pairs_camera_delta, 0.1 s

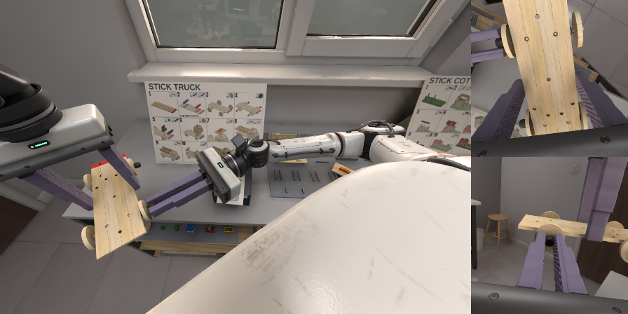R -160 97 315, -83 41 -37, -56 -62 55, 13. L -247 70 315, 0 66 75, -84 40 -35, 72. Base. Head -33 49. Camera 499, 0 -66 -75

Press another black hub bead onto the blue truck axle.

R: position x=-11 y=+5 z=-5 rotation rx=-0.1 ry=+0.0 rz=+0.1 grip=-13 | L: position x=+2 y=-1 z=+0 rotation rx=+0.3 ry=+0.1 rz=-0.5 grip=-10 | base forward=+0 left=+0 turn_left=+0.0
